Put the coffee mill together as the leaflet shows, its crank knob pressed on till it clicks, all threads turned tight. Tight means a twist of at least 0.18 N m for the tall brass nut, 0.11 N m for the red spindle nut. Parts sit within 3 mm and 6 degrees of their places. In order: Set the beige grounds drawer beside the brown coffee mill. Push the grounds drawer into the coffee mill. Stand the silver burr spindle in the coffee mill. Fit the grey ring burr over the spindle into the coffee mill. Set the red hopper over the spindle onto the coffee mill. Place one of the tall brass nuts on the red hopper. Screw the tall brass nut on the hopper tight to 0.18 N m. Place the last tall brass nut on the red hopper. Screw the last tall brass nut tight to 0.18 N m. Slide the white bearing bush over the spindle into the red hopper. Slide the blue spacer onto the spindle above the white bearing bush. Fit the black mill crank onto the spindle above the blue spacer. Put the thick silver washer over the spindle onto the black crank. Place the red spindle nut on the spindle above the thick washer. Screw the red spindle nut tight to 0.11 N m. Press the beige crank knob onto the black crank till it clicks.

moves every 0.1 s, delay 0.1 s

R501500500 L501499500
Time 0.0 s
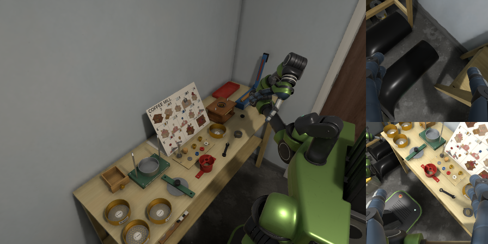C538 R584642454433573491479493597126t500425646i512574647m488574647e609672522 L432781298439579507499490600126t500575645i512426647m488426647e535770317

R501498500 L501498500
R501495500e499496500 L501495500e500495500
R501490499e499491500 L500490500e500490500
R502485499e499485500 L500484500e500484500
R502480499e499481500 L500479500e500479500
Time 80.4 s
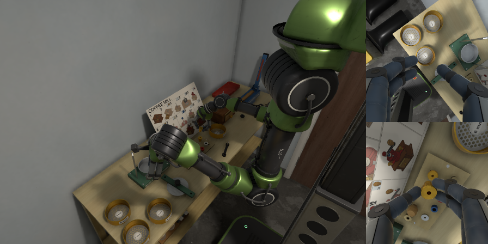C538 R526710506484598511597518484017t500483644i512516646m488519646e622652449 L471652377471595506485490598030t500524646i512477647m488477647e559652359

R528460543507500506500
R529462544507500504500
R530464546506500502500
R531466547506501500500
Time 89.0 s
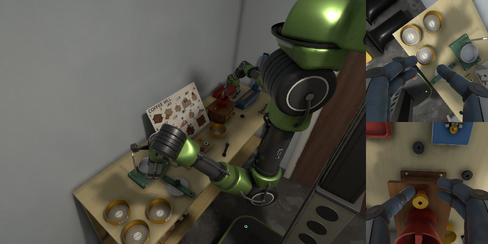C538 R582709589499600500584501446035t500473646i512525647m488525647e618634497 L471652378471595506485490598030t500524646i512477647m488477647e559652359

R480498504
R480498491
R482499478t500499500
R481499471m500494499
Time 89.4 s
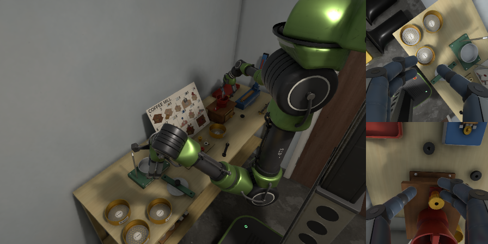C538 R577709592499600500584500446036t500475646i512525647m488531648e615630502 L471652378471595506485490598030t500524646i512477647m488477647e559652359

R488499472m500489498
R498499475m500491498
R510499480i500491498m500497499
R518499485m500501501
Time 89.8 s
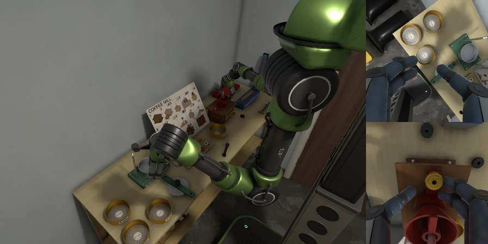C538 R572709583499600500584501446036t500474646i512529647m488524646e615636493 L471652377471595505485490598030t500524646i512477647m488477647e559652359

R522500494i500498500m500502501
R521500507
R519499518i500501500
R517499525i500501500
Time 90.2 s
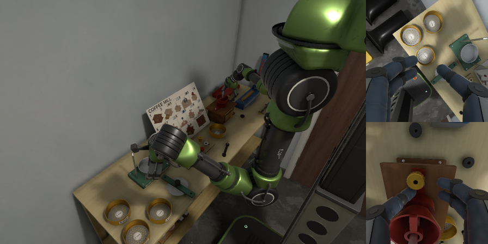C538 R578709580499600500584501446034t500473646i512524647m488525647e618639489 L471652377471595506485490598030t500524646i512477647m488477647e559652359

R513499526t500506499
R502500522t500509499
R491499517t500506499
R483498513t500501500
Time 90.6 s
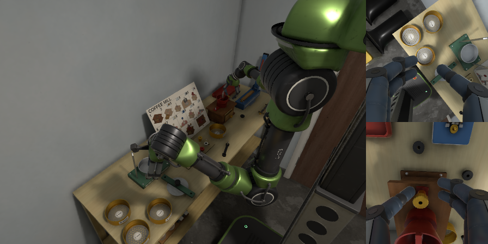C538 R582709588499600500584501446034t500474646i512525646m488525647e618634497 L471652378471595506485490598030t500524646i512477647m488477647e559652359

R480498504t500499500
R480498491
R482499479
R481499471m500494499
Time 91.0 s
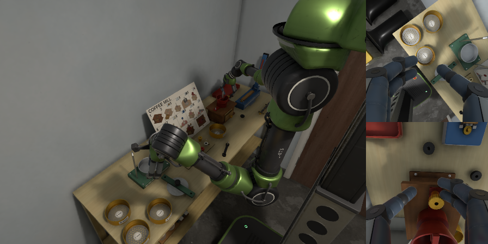C538 R577709591499600500584500446036t500475645i512525646m488530648e615630502 L471652378471595506485490598030t500524646i512477647m488477647e559652359

R487499472m500490498
R498499475m500491498
R508499487i500491498m500497499
R515499504m500501500
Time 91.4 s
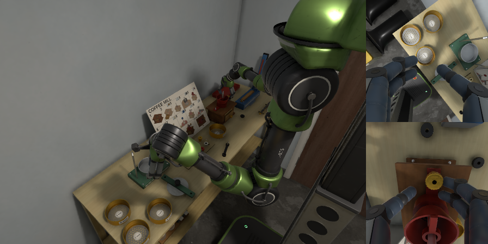C538 R572709583499600500584501446035t500474645i512529647m488524646e615636493 L471652377471595505485490598030t500524646i512477647m488477647e559652359

R514499514i500498500
hold
R504499505
Ri500501500
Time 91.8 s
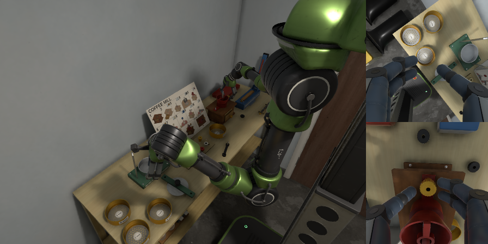C538 R576709585499600500584501446033t500474645i512524646m488525646e616635495 L471652377471595506485490598030t500524646i512477647m488477647e559652359

hold
hold
hold
hold
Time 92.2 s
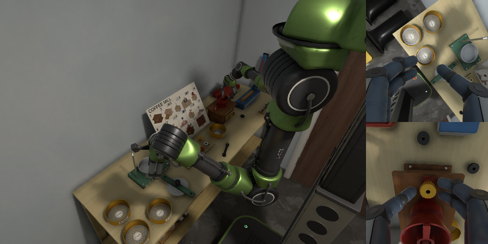C538 R577709585499600500584501446034t500474645i512525646m488525646e616635495 L471652377471595506485490598030t500524646i512477647m488477647e559652359

hold
R500499498
R500499498
hold
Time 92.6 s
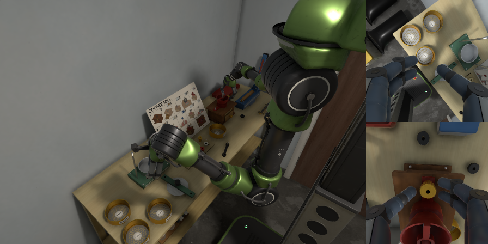C538 R577709585499600500584501446034t500474645i512525646m488525646e616635495 L471652377471595506485490598030t500524646i512477647m488477647e559652359

hold
R503499487500500499500
R507499478
R511499486
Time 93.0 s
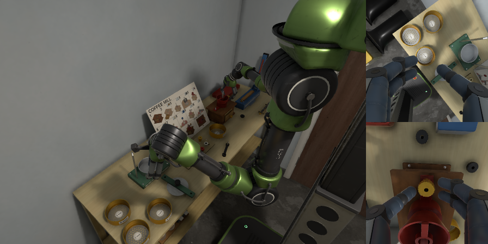C538 R577709583500600500584500446034t500474645i512525646m488525646e616636494 L471652378471595505485490598030t500524646i512477647m488477647e559652359

R514498504
R516499518
R517499525
R509500524t500508498
